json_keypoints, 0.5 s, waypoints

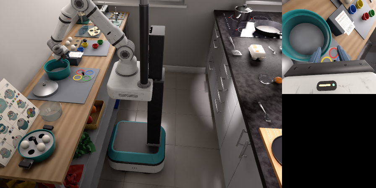R 546 -93 151, 5 -54 -84, -65 -66 39, 52. Base. Camera -191 1341 1106, 9 -75 -66, -99 -11 -1
{"arm": {"points": [540.4, -28.3, 252.0, 569.1, -69.3, 137.2, 522.8, -116.4, 164.8]}, "base": [0.0, 0.0, 0.000]}

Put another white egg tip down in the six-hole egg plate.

{"arm": {"points": [568.2, -123.8, 258.0, 599.2, -166.9, 144.5, 529.5, -180.4, 153.1]}, "base": [0.1, 0.0, 0.000]}
